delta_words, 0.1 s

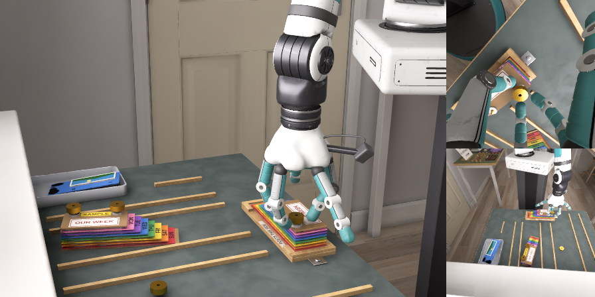R 115 435 895, 0 100 0, -97 0 -23, 36, tips 0 -26 147, 113 -37 129, 15 21 147, -15 21 146, -112 -37 130. Base. Camera 1264, 0 34 94, 100 0 0

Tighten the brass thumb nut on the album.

R right 0 ccw 25 close 1i500500500m500500500r500500500l499500499
